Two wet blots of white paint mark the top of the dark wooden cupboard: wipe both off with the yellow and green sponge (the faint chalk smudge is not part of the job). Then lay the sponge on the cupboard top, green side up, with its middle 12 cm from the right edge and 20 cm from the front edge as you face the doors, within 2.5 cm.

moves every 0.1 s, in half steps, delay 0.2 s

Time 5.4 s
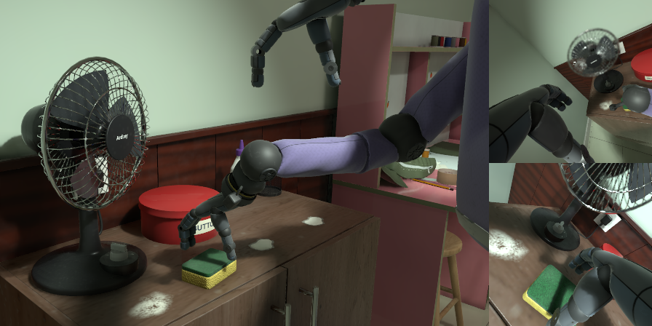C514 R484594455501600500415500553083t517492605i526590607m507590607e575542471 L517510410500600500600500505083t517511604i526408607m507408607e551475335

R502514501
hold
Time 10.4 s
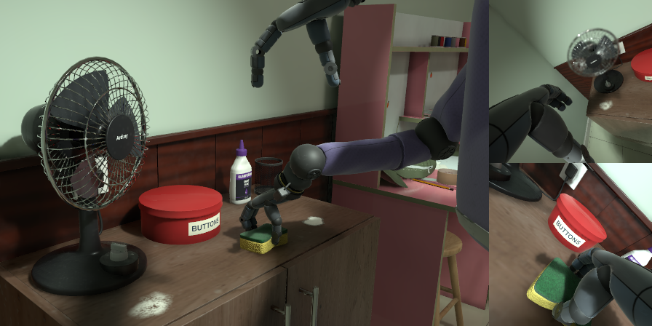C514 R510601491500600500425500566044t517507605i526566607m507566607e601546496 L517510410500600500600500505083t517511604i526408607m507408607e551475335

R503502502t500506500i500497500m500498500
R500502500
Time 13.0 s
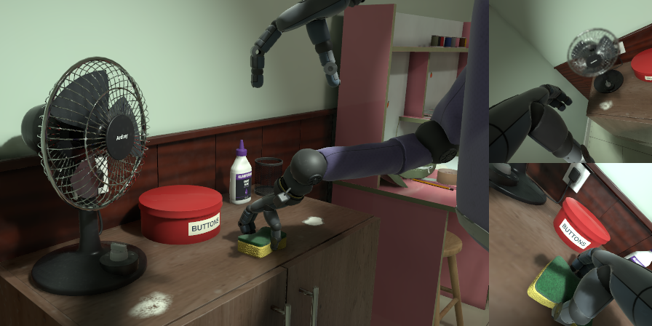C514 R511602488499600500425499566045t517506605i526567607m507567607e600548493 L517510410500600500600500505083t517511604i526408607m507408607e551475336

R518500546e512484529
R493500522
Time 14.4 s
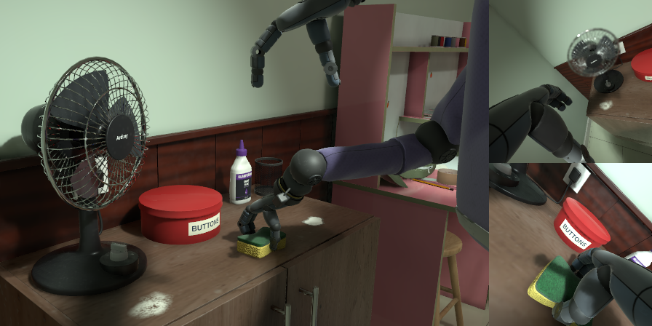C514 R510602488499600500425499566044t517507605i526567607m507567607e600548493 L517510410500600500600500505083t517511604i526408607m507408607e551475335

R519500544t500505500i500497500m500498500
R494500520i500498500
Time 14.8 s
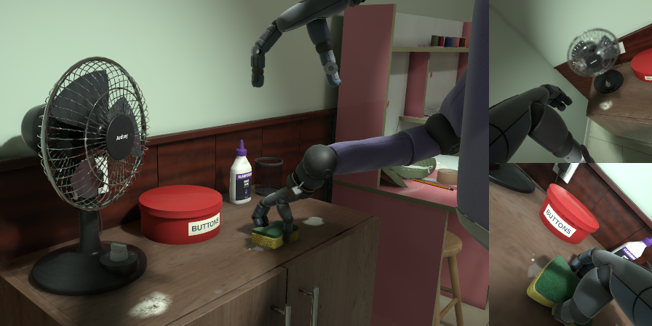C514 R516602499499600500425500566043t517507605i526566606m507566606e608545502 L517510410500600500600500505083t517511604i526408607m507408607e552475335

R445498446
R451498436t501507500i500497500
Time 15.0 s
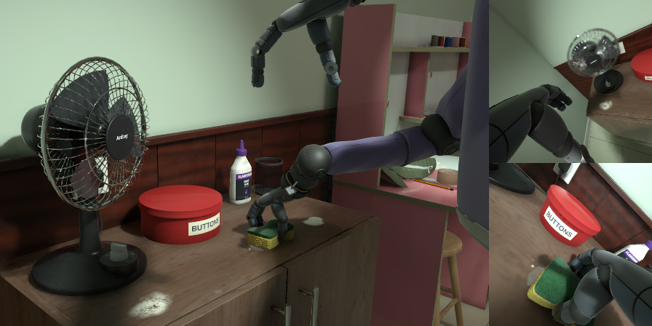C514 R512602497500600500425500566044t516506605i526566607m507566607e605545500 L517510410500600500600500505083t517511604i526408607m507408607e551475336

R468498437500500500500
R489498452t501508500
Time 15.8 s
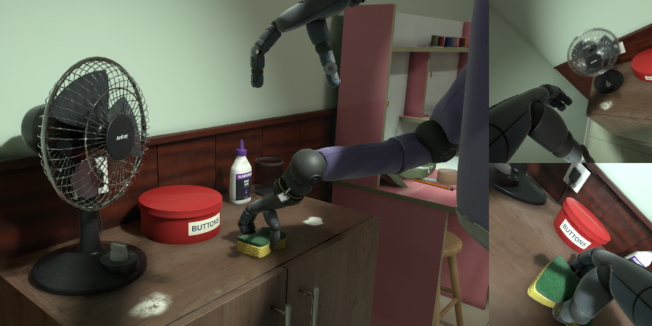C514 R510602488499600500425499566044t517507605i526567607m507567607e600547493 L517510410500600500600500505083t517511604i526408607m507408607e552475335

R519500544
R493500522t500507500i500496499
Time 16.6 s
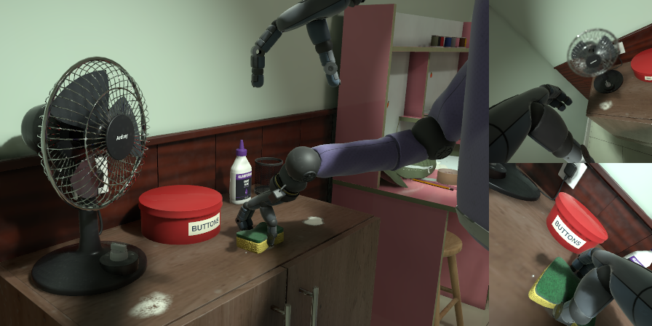C514 R506602491500600500425500566043t516507605i526566606m507566606e599546495 L517511410500600500600500505083t517511604i526408607m507408607e551475336

R514498476t501505500i500498500
R537498503t501504500m500498500e525502520
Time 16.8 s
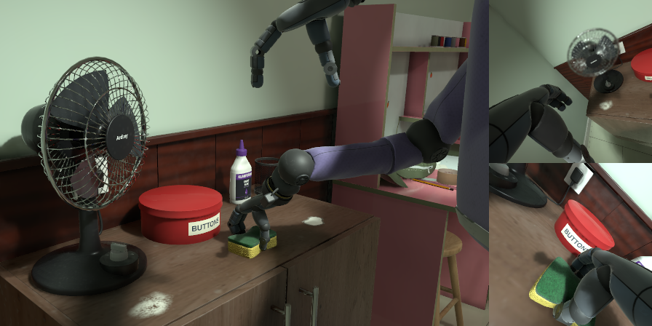C514 R503602485500600500425500566043t516507605i526566606m507566606e595547491 L517511410500600500600500505083t517511604i526408607m507408607e551475336

R554500531e541496540
R559500552
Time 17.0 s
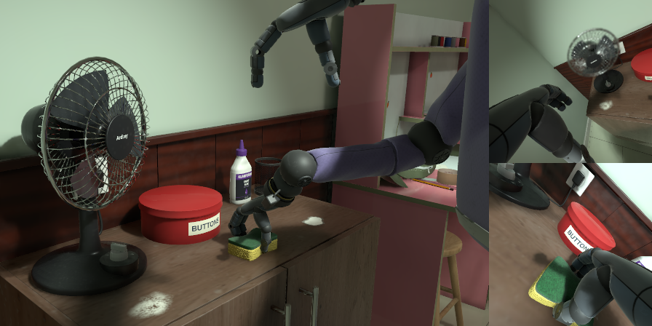C514 R505602484499600500425499566044t516507605i526567607m507567607e595548489 L517511410500600500600500505083t517511604i526408607m507408607e551475336

R554500563t500506500
R548490561t500507500i500496499
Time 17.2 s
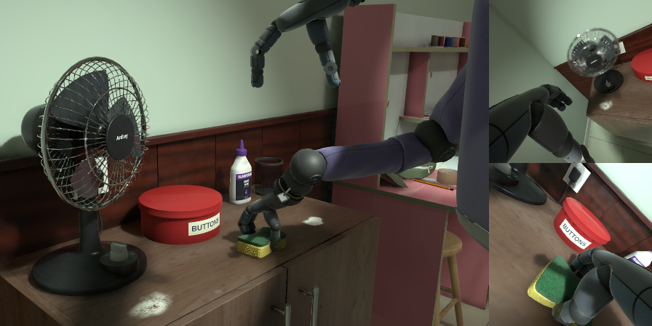C514 R511602488499600500425499566044t517506605i526567607m507567607e600547494 L517510410500600500600500505083t517511604i526408607m507408607e552475335

R542472555
R539460550
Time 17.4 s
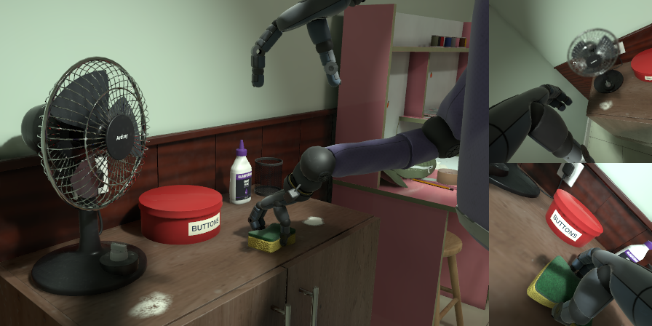C514 R516602495499600500425500566045t517506605i526567607m507567607e606546499 L517510410500600500600500505083t517511604i526408607m507408607e552475335

R540458551
R538468547
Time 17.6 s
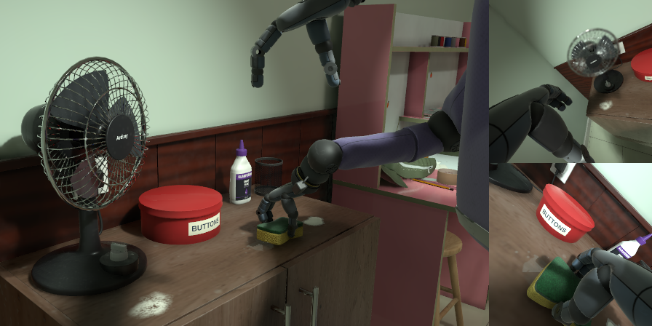C514 R520599501500600500425500566044t517506605i526567607m507567607e610544504 L517511410500600500600500505083t517511604i526408607m507408607e552475336

R528478538
R518488524
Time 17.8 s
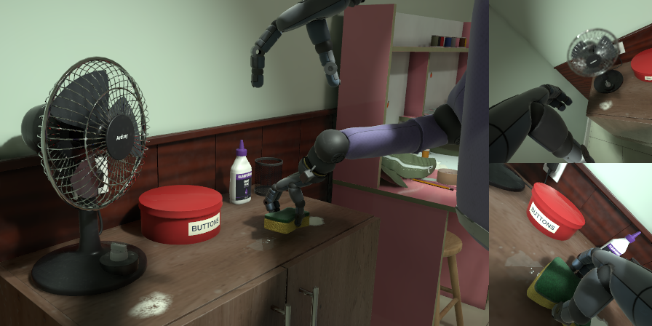C514 R525595507500600500425500566044t517507605i526567607m507567607e615540509 L517510410500600500600500505083t517511604i526408607m507408607e551475336

R509494508
hold
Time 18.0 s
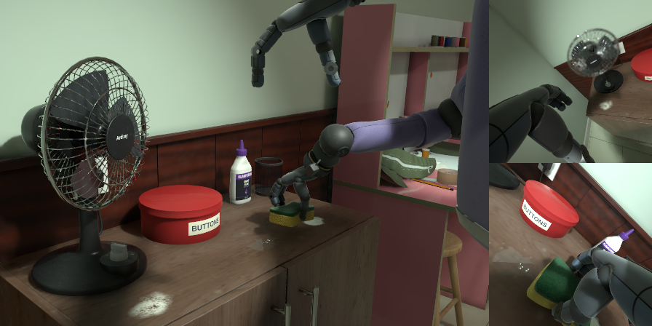C514 R527593511500600500425500566044t517507605i526567607m507567607e619537513 L517510410500600500600500505083t517511604i526408607m507408607e552475335

hold
R483500482
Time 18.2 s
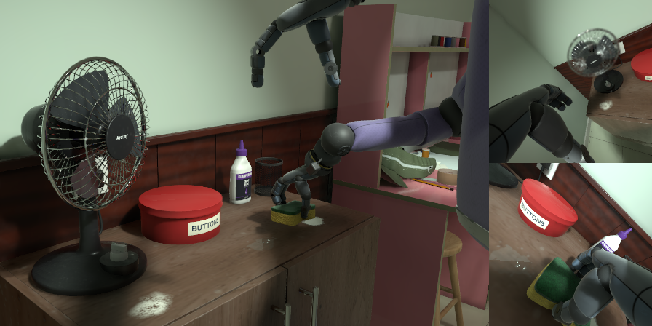C514 R527593511500600500425500566044t517507605i526567607m507567607e619537514 L517510410500600500600500505083t517511604i526408607m507408607e551475335

R466504468
R460520466t500506500
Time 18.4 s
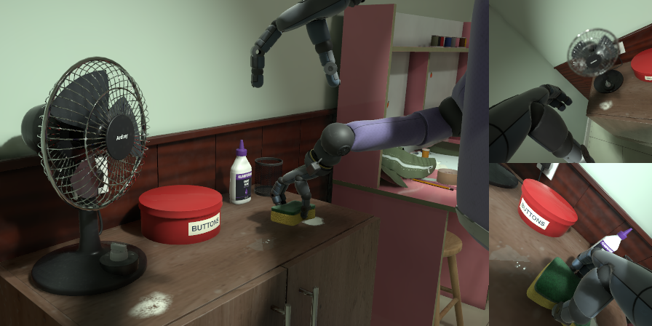C514 R527593511500600500425500566044t517507605i526567607m507567607e619537514 L517510410500600500600500505083t517511604i526408607m507408607e551475335

R468536472
R483536482e476514479
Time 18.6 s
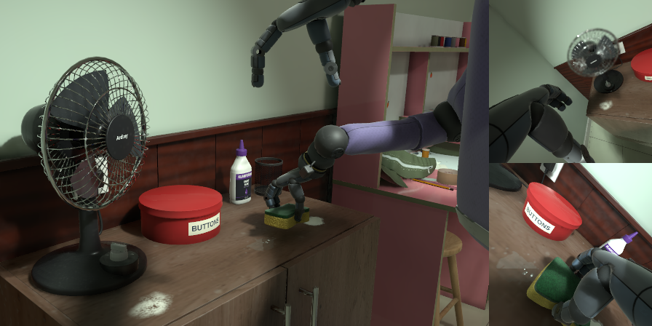C514 R522594507500600500425500566044t517507605i526567607m507567607e615539511 L517510410500600500600500505083t517511604i526408607m507408607e551475335

R494530491
R483516486
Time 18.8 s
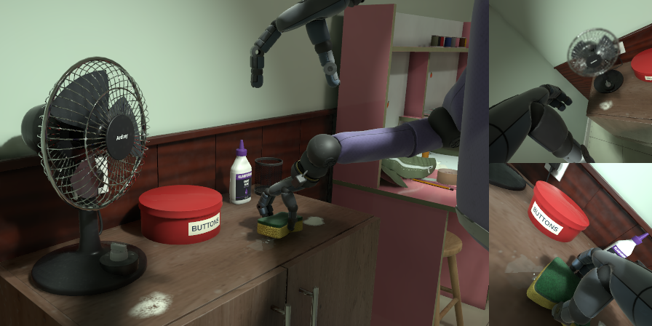C514 R519599504500600500425500566044t517507605i526567607m507567607e611542507 L517511410500600500600500505083t517511604i526408607m507408607e551475335

R467504470
R453500449
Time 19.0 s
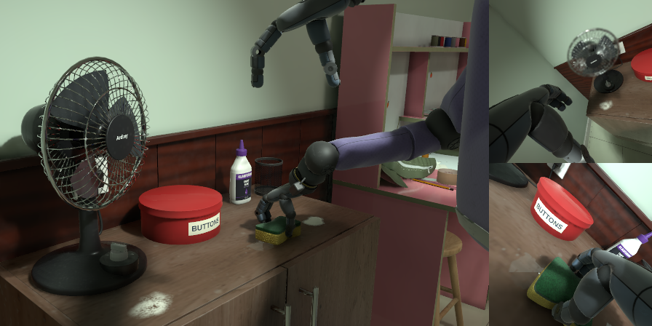C514 R518602504500600500425500566044t517506605i526566607m507566607e610543506 L517510410500600500600500505083t517511604i526408607m507408607e551475335

R449500437
R458500438
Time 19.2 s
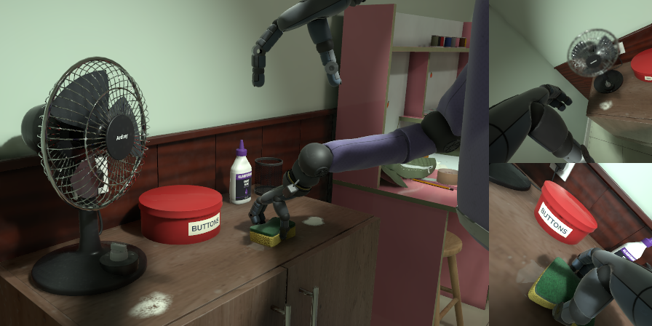C514 R514602500500600500425500566044t516507605i526566606m507566606e606544503 L517510410500600500600500505083t517511604i526408607m507408607e551475335

R474498446
R498498467
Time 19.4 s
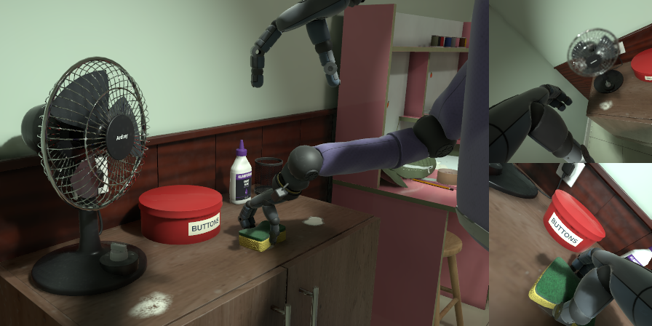C514 R508602494500600500425500566044t516507605i526566606m507566606e600546497 L517511410500600500600500505083t517511604i526408607m507408607e551475335

R519500493
R540500522
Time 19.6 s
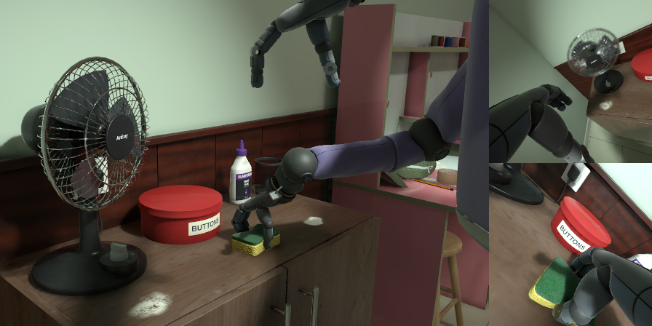C514 R505602489500600500425500566044t516507605i526566606m507566606e597547493 L517511410500600500600500505083t517511604i526408607m507408607e551475336

R555500544
R559500559t500507500
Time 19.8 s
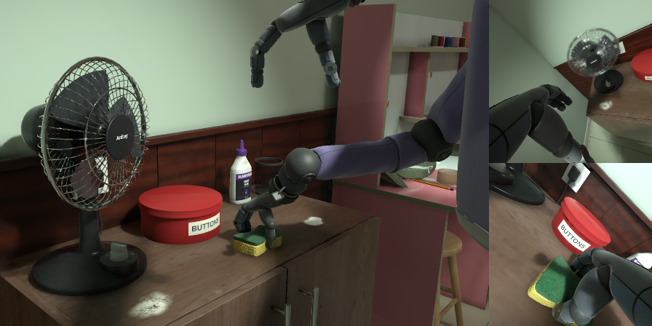C514 R508602489499600500425499566044t517507605i526566607m507566607e598547494 L517511410500600500600500505083t517511604i526408607m507408607e551475336

R552500562e543480548
R533500548
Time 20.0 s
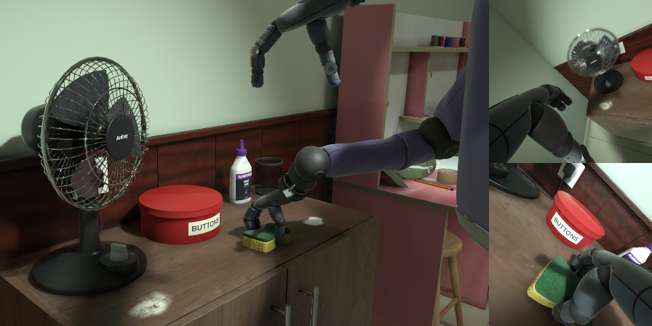C514 R513602494499600500425499566044t517507605i526566607m507566607e603546498 L517510410500600500600500505083t517511604i526408607m507408607e551475336

R512500529
R486500503
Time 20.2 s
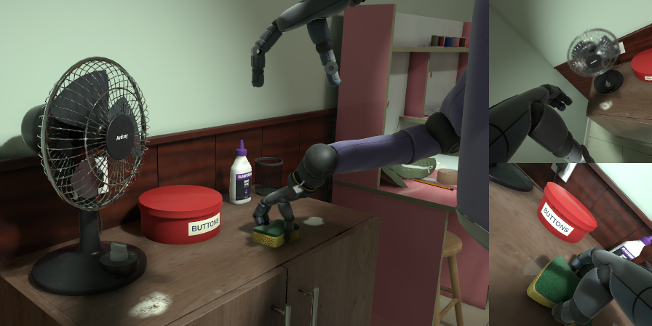C514 R518602501499600500425499566044t517507605i526566607m507566607e609544503 L517510410500600500600500505083t517511604i526408607m507408607e551475335

R467498478
R454500454
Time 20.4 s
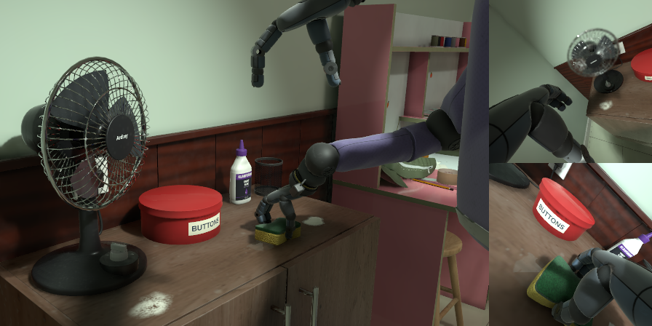C514 R518602503500600500425500566044t517507605i526566606m507566606e610543505 L517510410500600500600500505083t517511604i526408607m507408607e552475336

R449500439t500506500
R459498436i500497500
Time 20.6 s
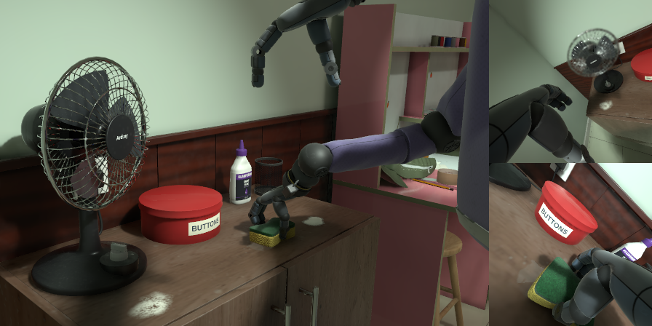C514 R514602500500600500425500566043t516507605i526566606m507566606e606544503 L517510410500600500600500505083t517511604i526408607m507408607e551475336

R472498445t501505500
R497498469i500498500
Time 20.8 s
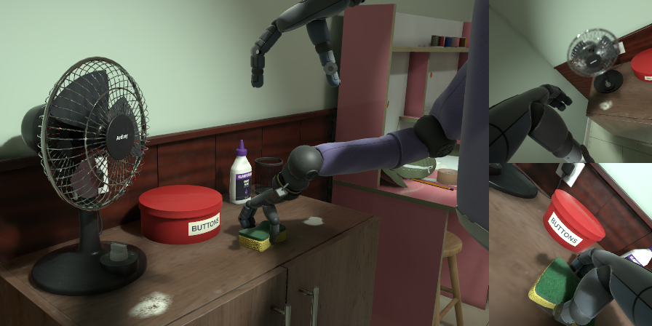C514 R508602494500600500425500566043t516507605i526566606m507566606e601546497 L517511410500600500600500505083t517511604i526408607m507408607e551475336

R519500493
R540500522
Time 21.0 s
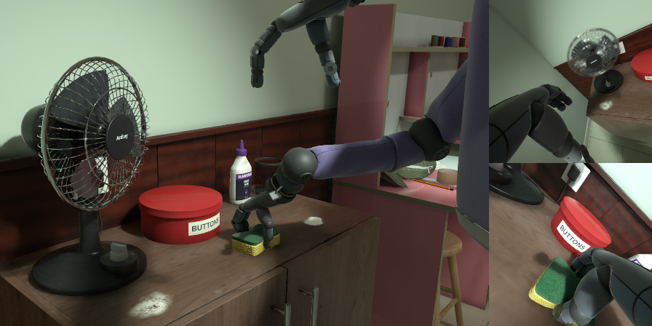C514 R505602489500600500425500566044t516507605i526566607m507566607e597546493 L517511410500600500600500505083t517511604i526408607m507408607e551475336

R556500545t500506500i500496499
R559500559t500507500e550484551
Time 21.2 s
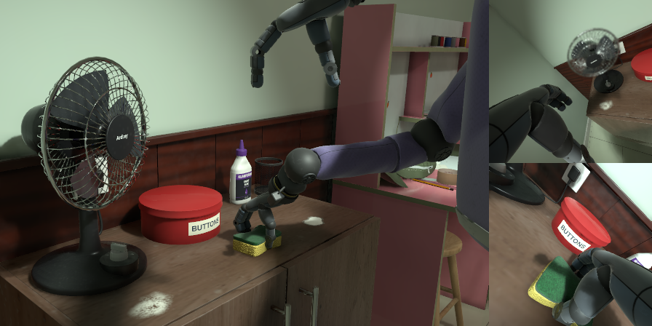C514 R507602489499600500425499566045t517507605i526567607m507567607e598547493 L517511410500600500600500505083t517511604i526408607m507408607e551475335

R551500561e543480548
R533500548e526484532
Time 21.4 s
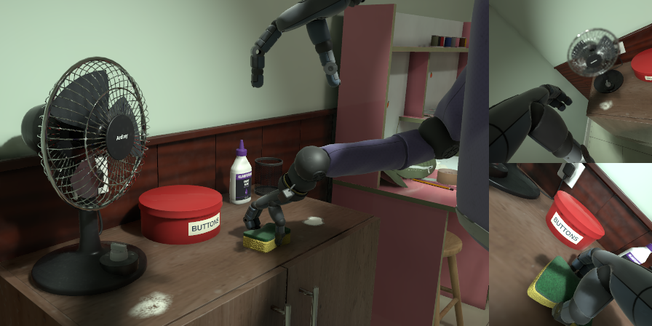C514 R513602495499600500425499566044t517507605i526567607m507567607e603546498 L517510410500600500600500505083t517511604i526408607m507408607e551475335

R512500529e506492516
R487500501
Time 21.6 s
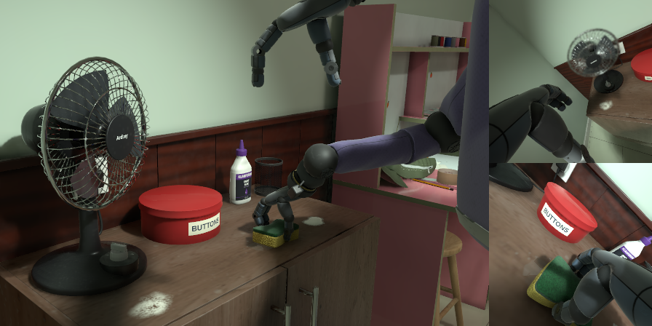C514 R518602501499600500425499566044t517507605i526566607m507566607e608544503 L517510410500600500600500505083t517511604i526408607m507408607e552475335

R467500478
R454500454t500506500
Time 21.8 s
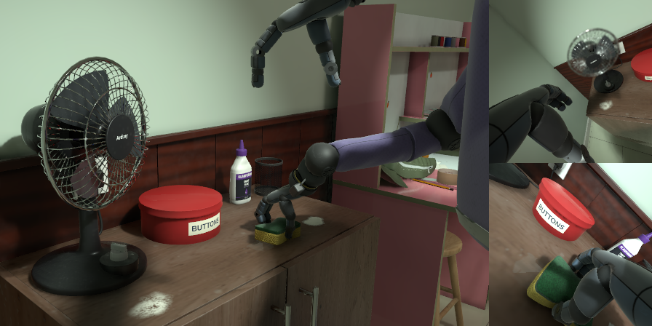C514 R518602503500600500425500566044t517507605i526566607m507566607e610543505 L517511410500600500600500505083t517511604i526408607m507408607e552475336

R449498439
R459498436
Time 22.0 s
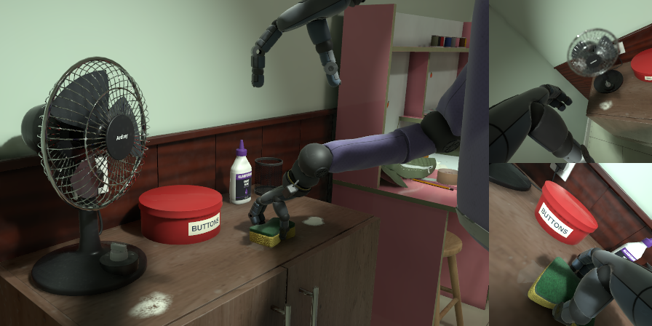C514 R513602500500600500425500566044t516507605i526566606m507566606e606544503 L517510410500600500600500505083t517511604i526408607m507408607e551475336

R472498445t501505500
R497498469
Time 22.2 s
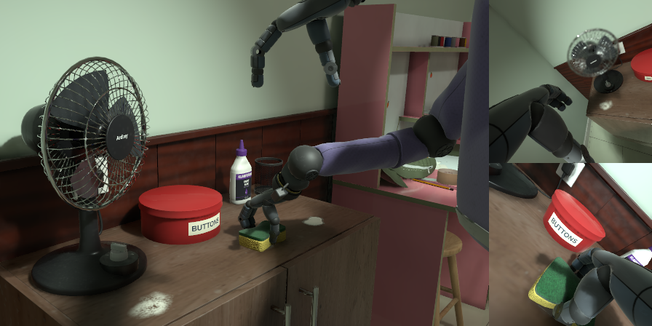C514 R508602494500600500425500566044t516507605i526566606m507566606e600545498 L517510410500600500600500505083t517511604i526408607m507408607e551475336

R521500495i500498500
R543500522i500497500
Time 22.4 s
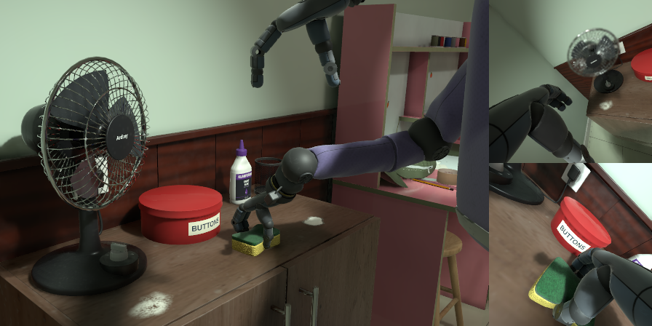C514 R505602489500600500425500566044t516507605i526566607m507566607e597546493 L517511410500600500600500505083t517511604i526408607m507408607e551475336

R555500544t500506500
R557500558t500507500i500496499
